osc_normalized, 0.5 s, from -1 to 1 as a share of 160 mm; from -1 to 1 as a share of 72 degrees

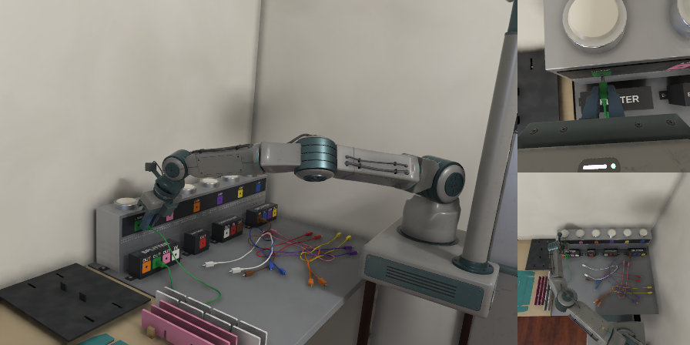R 725 423 137, 51 1 -86, 0 -100 -1, 12. Camera -154 1229 573, 53 -82 -22, -83 -55 8

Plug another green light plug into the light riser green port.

[0.115, 0.001, -0.004, 0.000, 0.000, 0.000, 0.99]
